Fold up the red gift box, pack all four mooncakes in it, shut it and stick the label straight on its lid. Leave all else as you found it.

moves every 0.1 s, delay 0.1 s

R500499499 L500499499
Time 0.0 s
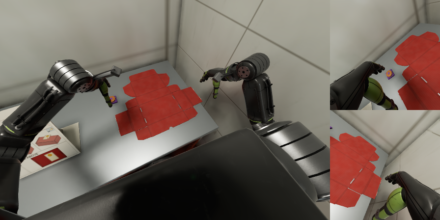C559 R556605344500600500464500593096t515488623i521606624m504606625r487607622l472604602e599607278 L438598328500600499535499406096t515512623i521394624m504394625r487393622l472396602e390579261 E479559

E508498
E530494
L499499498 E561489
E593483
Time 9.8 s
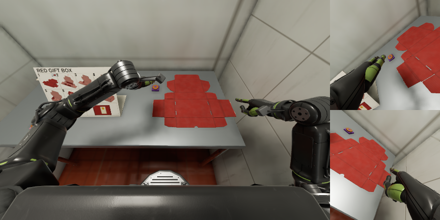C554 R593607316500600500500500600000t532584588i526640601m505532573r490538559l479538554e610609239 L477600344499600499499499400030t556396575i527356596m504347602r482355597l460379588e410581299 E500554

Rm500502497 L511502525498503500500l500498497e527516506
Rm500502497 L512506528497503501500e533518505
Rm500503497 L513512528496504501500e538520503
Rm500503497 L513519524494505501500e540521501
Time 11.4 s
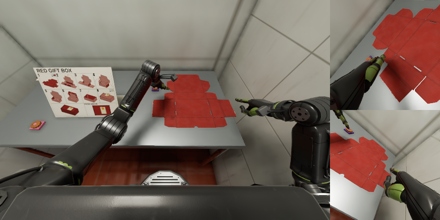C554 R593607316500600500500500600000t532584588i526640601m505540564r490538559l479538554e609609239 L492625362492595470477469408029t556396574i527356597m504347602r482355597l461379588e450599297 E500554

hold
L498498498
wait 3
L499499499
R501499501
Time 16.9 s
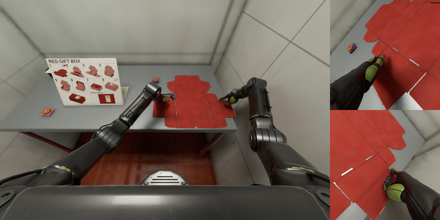C554 R610647363508594466478535591000t532584588i525642599m505540564r490538559l479538554e593599288 L493648359494596473477472407029t556396574i527358598m507346601r482355598l461379588e444608293 E500554

Ri511503495 Lm499510511
Ri509502496 Lm498510510
Ri503499501 Lm498508507
Ri495494507 Li499499500m497504503
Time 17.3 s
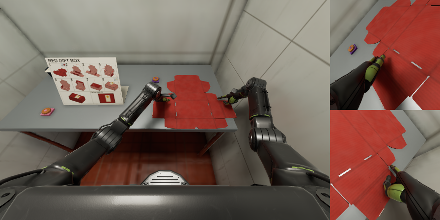C554 R610648362508593465478536591000t532584588i534647593m505540564r490538559l479538554e594599285 L494647358494597475476475406026t556396574i527357597m507352607r482355598l461379588e443608290 E500554

Ri489491511 Lm496505504
Ri489491511 L497507498m496504504
Ri489490510 Li500499499m496504504
Ri489490510 Li500499498m495504504
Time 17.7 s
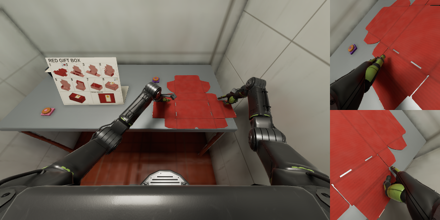C554 R609647362508594466477535591000t532584588i526643597m505540564r490538559l479538554e594599286 L495648358494597475476474406027t556396574i526356597m507351606r482355598l461379588e444608290 E500554

Lm495503503
R494501495499500500500i495489510 L493501495499500500500m495502502
R482502485498501499500i499490509 L480503486498499501500i500499498m495502502
R473504475i507492508 L468504477494498502500i500499498m496501501
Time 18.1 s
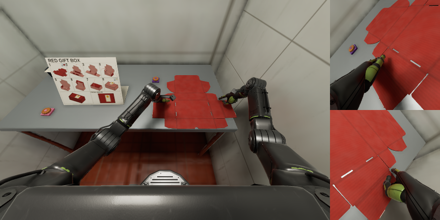C554 R606647360508594468477533591000t532584588i517639601m505540564r490538559l479538554e593602281 L491648355494597476475476406028t556396574i526358599m504349604r482355598l461379588e439610286 E500554

R468505468495500499500i510494506 L463504471493499502500m497501502
R466505467i510496505 L463505470m497503504
R465505468495499499500i510496504 L464505471i501498497
R464505468i510498502 L464504471i501498497m498506507r500503503
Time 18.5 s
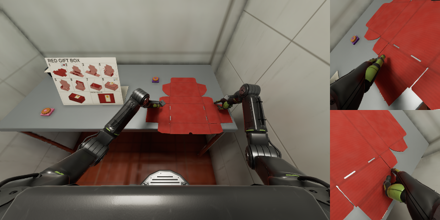C554 R593647348509594467479534592000t532584588i521642599m505540564r490538559l479538554e591612271 L477648344493596474476473407030t556396574i526358599m503343598r482355597l461379587e426614278 E500554

R464505468495499500500i510500499 L465504470i501498497m499507508l500501500
R466504471i510499501 L467504472i501498496r501502502
R469503476i510495505 L470504477i501498496m499507508r501499498
R472503483i509490510 L473505483i502498495m499507508l499496495
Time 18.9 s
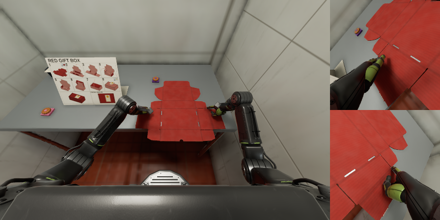C554 R580648337508594467480534592000t532584588i526645595m505540564r490538559l479538554e587618262 L463648334493596474476473407030t556396574i526358599m503344599r482356598l461382591e414616268 E500554

R475503489i509489511 L476504489m499508509
R477503492i508489511 L477504492i501499496
R478504493i506489511 L477504494i499500500m497510510
R477505492i504489510 L477504494i499502503m496510511r500500501
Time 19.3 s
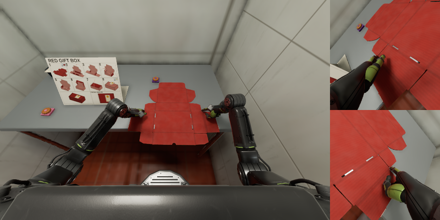C554 R571647335508594467479534592000t532584588i528641600m505540564r490538559l479538554e583621261 L455648331493596474475473407031t556396574i527356594m507344599r483355597l461379588e408614263 E500554

R477505492i503493507 L477504494i499502504
R479506493i502498502 L479504494i500501502m494510511
R483506494i504501499 L483504495i500499500m494511511
R488506495i506504496 L488505496m494511512
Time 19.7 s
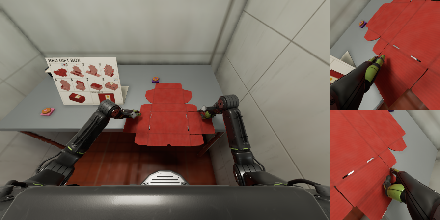C554 R564647334507594468480533592000t532584588i524641600m505540564r490538559l479538554e580622260 L448648330493596474475473407030t556396574i527357597m507345600r483355598l461379588e403613260 E500554

R492505496i510503496 Lm493512512
Ri511503495
Ri511503495 Lm492513512
Ri508501497 Lm492513512
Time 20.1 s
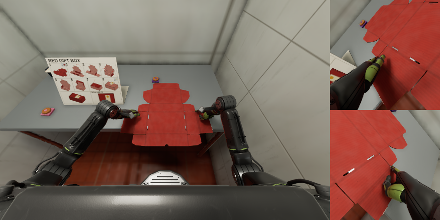C554 R562648333508594466479535591000t532584588i530647592m505540564r490538559l479538554e580622260 L447648330493596474474474407030t556396574i527356597m506345600r483355598l461379588e402612259 E500554

Ri503500500
R499495500i497497505 L494499498m492513512
R501486501i492495507 L492489499m492513513
R503482504499498499500i489492510 L499486499497497501500
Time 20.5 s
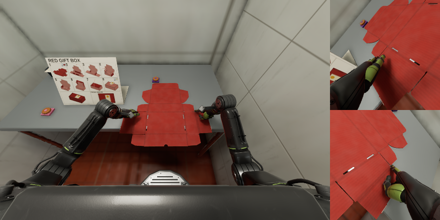C554 R563646333508593464478537590000t532584588i529645595m505540564r490538559l479538554e580621262 L446646329493596473475472407026t556396574i527356597m500353608r483355598l461379588e402611260 E500554

R504485507502496501500i495495506 L511489496502497500500m497505505
R506491509504493503500i501497503 L526495491507497499500m503494495
R508496512507490504500i503500500 L540501486512496499500m506492493
R509499515509488504500 L548504484515496498500m506492492
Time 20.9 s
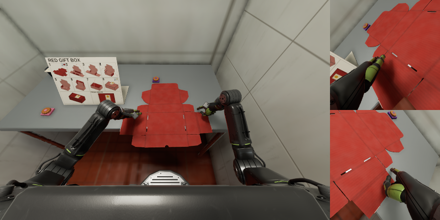C554 R565642337509595471468530590000t532584588i525640601m505540564r490538559l479538554e583619264 L456644326495598483480482404026t556396574i527356597m501352608r483355598l461379588e406615257 E500554

R509500516509487505500i501501499 L549506484515496498500m503494494
R509500517509487505500 L548506485515495498500m501496496
R508500517510488505500 L549506484516495497500
R508500516510488505500 L549507484516496497500
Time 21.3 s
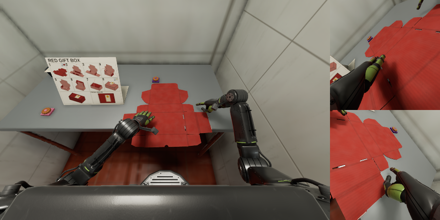C554 R569642346506599486449515585000t532584588i526641600m505540564r490538559l479538554e586618264 L478647321500600506486506401029t556396574i527356597m504346602r483355598l461379588e419624247 E500554

R508500516509488505500 L548507484516496498500e532513477
R507503519508488504500 L542508486515496499500
R506507525507488504500 L533509489512498499500
R505513532505489503500 L520512493507499499500
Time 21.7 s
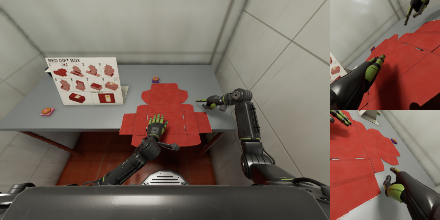C554 R572645356500600498433502574000t532584588i526641600m505540564r490538559l479538554e588615269 L497651316502596527492527404029t556396574i527356597m504346602r483355598l461379588e431629238 E500554

R504518539504491502500 L507515497
R502519538503492502500 L500515499
R501514529502494501500 L498511499
R501508517501497500500 L499506499
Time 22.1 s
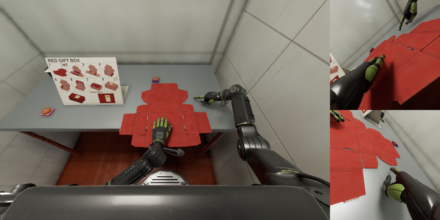C554 R574653371497600501424497565000t532584588i526641600m505540564r490538559l479538554e585606283 L499657315502596529493529405029t556396574i527356597m504346602r483355598l461379588e433629235 E500554

R500502506
hold
L499499499
hold
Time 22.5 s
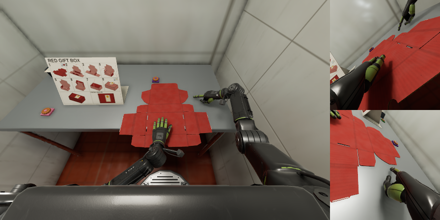C554 R574653373497600502424497565000t532584588i526641600m505540564r490538559l479538554e584604286 L499658315502596529493529405029t556396574i527356597m504346602r483355598l461379588e432629235 E500554

R499499499
hold
L499499500
hold
L499499500
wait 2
L501508501504499499500
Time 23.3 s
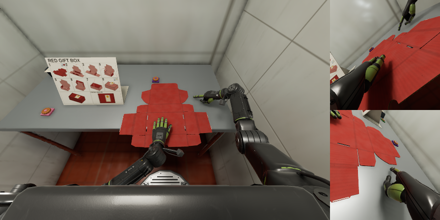C554 R574653373497600502424497565000t532584588i526641600m505540564r490538559l479538554e584604286 L499658315502596529493529405029t556396574i527356597m504346602r483355598l461379588e432629235 E500554

L504517502508498499500
L505520501510498499500
L505519502510499500500e503501497
L503515503512499500500
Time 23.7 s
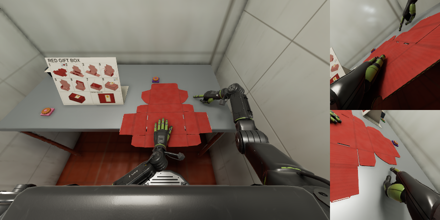C554 R574653373497600502424497565000t532584588i526641600m505540564r490538559l479538554e584604286 L501665317502591542495542409030t556396574i526356596m503345601r482354597l460378587e434629233 E500554

L501513504513500500500i501500500r500501501
L500512505514500500500m501501501r500499499l500499498
R499500501500499500500 L500512505515500500500
R495501504500498500500 L500511505512501501500t501501501i501502502r500500499
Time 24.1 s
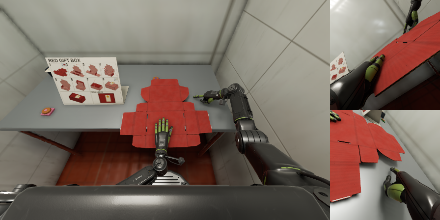C554 R574653374497600502424497564000t532584588i526641600m505540564r490538559l479538554e584604287 L502667321503578563497563422030t555395573i527355595m504345600r482353595l460377585e435629233 E500554

R488502508501497501500 L500510503508501501500m501501501l500500499
R475504514502496502500 Lt502502502m502502502r500502501l501500499
R463506517502495502500 Lr500502502l501500498
R455503514502496503500 Li500502502m501503502r500501500l501500498
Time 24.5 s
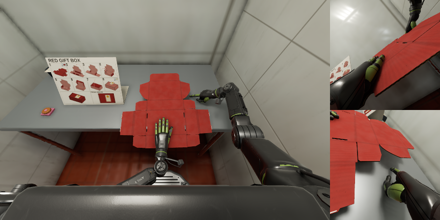C554 R563655379495600504420494560000t532584588i526641600m505540564r490538559l479538554e578600293 L502667323503572569497569428029t554395574i527356596m505346601r482354597l460377585e435629235 E500554

R454500508503497504500 Lt503502502i500502502m501502502r500502501l501500497
R458497503504498505500 L500509499497500502500m500503503r500501499l500499497
R465495500504499505500 L499508498495500502500i500502502r500502501l500500497
R478492499504499505500 L499507496490500502500t503502502i501502503r501501499l500501500
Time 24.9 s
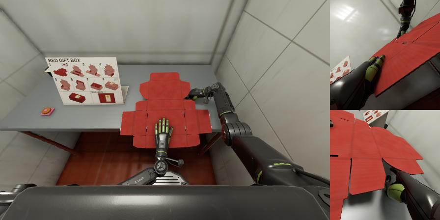C554 R545655381488599508419485556000t532584588i526641600m505540564r490538559l479538554e570603293 L502667322503573568497568427029t555396574i526356596m504346601r481354597l460376583e436629234 E500554

R488488499504499505500 L499505494484500502500t503503502i501503503r502501500l500501502
R495487499503499505500 L498503492481500502500t504503501i501503504m502503504r502500498l500501503
R498488500502499504500 L498502492479501502500t500501501i501504505m502503504r502501499l500501502
R500491500502499502500 L499502492478501502500t497500501r501503502
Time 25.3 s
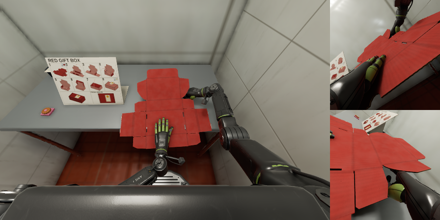C554 R542650381480597512419477554000t532584588i526641600m505540564r490538559l479538554e570605291 L502666319502586551497551414034t557397575i527353593m504343597r482352592l460377584e436629230 E500554

R500493498501499500500i500499500 L499501492479501501500t497500501i501506507r501503504
R502486491500498499500i501501499 L499502493483501501500t501501500m502505507r501503505l500501502
R504475483499496498500i502502497 L499504495487501501500i502507508m502506508r501504505l500502503e501500509
R504468474498496498500i502503497 L499505496t500499499i502508509m502507509r501504506l499501502
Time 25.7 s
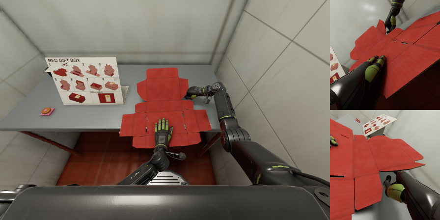C554 R543644377481597512417477552000t532584588i526640601m505540564r490538559l479538554e572607288 L502664316502594535497535406034t556397575i526354593m504342597r482353593l460377585e437629231 E500554

R503468466498496497500i503502497e510513481 L499506496493501501500i501509509m502509511r501504506l499501502
R502473460497496495500 Lt499499499i501509509m502509511r501504505
R502479457497496494500 Li501509509r501503504l499500500
R501490454496496493500i501500500 Lr501504504l500498498
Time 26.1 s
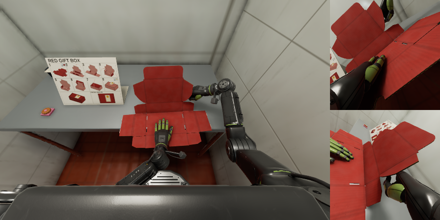C554 R545633361487599508414485548000t532584588i527641599m505540564r490538559l479538554e578613278 L501664316502594534497534406031t555396574i527356596m504344600r483354596l459378586e437629232 E500554

R501501454495495492500i501499502 Li502507508m503508509
R502513457494493490500t499498499i499498503 Lr500504504
R502522463494493490500t500496502 Li501508509m503509509
R501526471495495491500t500493504i499499501 Lr500504505
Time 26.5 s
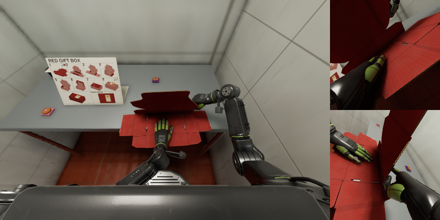C554 R547637343500600501409499542000t530582586i527640601m505540564r490538559l479538554e583618268 L501664316502594534497534406031t555396574i527356596m504345600r483355596l460376584e437630232 E500554

R501524480496496493500t501493504 Lm502508508
R503515491498499495500i500501498 Lm502510510
R507506501499502497500t501500497i501501498 Lr500504505
R516502514498505496500t501503495i502498501e500496511 Lm502510510
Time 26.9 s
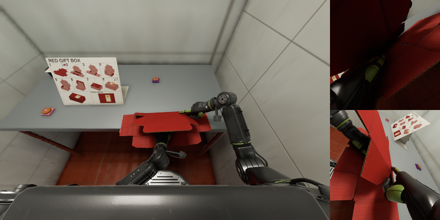C554 R548643338506600498409506540001t531577588i526645595m505540564r490538559l479538554e584619265 L502664316502594534497534406030t555396574i527357597m504346601r483355597l460376584e437630232 E500554

R526498526497508495500i502492508e501490520 Lm502510510
R531502528497511495500i502493508
R533508523497513494500i502496505 Lm502510510
R527511513498510495500i500496505 L500510496
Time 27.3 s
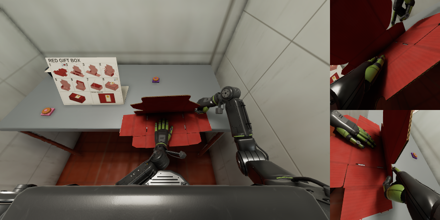C554 R561645348512599491417515554000t532580584i528639602m505540564r490538559l479538554e586615272 L502663316502594534497534406030t555396574i527357597m504346601r483355598l460376584e437629232 E500554

R519510506499507497500t501500500i498496505
R510505502i496498503 Lm502511511
R503501501i496502498
Ri497504495 Li501507507
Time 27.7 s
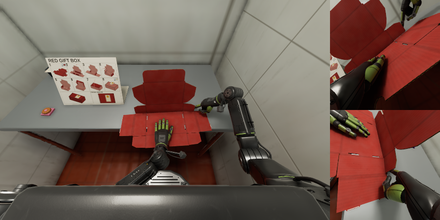C554 R567648350514598489421517558000t533580584i524637605m505540564r490538559l479538554e587614272 L502663316502594535497535406030t555396574i527357597m504346601r482355598l460376584e437630232 E500554

Ri500504496
Ri504504496
Ri508504496
Ri510503496 Li501507506
